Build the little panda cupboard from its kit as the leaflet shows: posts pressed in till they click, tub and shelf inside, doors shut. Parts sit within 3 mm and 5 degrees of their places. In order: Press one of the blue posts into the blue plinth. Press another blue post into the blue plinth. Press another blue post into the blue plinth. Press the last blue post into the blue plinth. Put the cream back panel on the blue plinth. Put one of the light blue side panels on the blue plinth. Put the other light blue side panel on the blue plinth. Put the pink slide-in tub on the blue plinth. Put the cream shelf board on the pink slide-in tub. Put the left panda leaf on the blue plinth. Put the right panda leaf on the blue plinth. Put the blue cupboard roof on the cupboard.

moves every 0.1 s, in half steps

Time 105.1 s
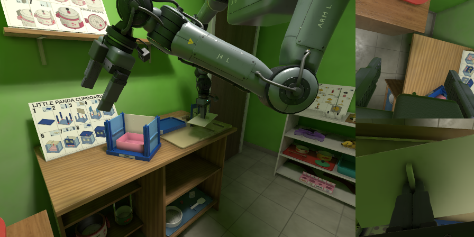C520 R540593521504600508449509415005e531455553 L449526356449586501437463568094e557517347

R436440411502442498500
R428446413500440500500
R420450417500438500500e466516485
R413452422502438500500
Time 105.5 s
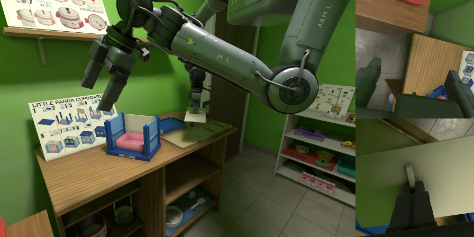C520 R524580501500599510493510401005e525456551 L449526356449586500437463568094e557517347

R407454428504438500500
R403458432504438500500
R397462436502438500500
R393466444502440500500
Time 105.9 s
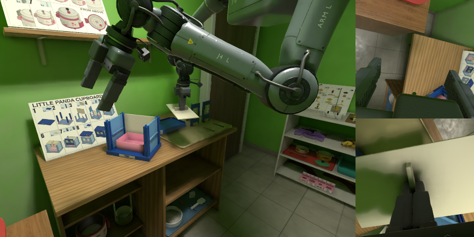C520 R502570486494599511540512409005e515463544 L449526356449586500437463568094e557518347

R391468450502442500500
R387470456502442500500e441506459
R383474460502442502500
R379480468502446502500
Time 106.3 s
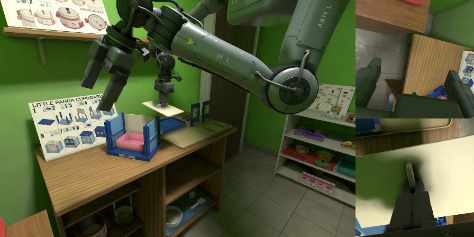C520 R477564476489599508576513437005e502465536 L449526356449586500437463568094e557517347

R380486474502450502500
R376496482502452502500
R382512492500456502500
R412534498500474502500
